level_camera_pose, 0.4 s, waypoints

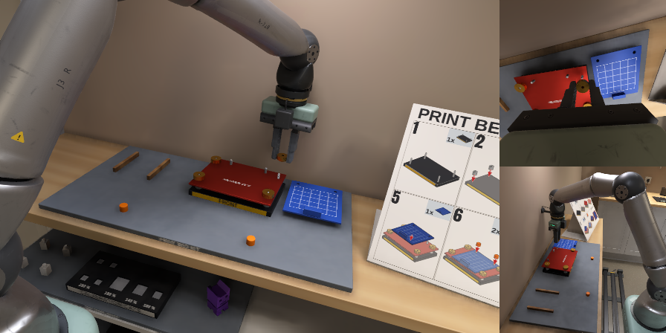R 102 306 650, 0 100 0, 92 0 -40, 24. Camera 1261, 4 46 88, 100 -9 0
R526576413500600500592500460024

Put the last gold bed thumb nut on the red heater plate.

R525578412500600500592500461001
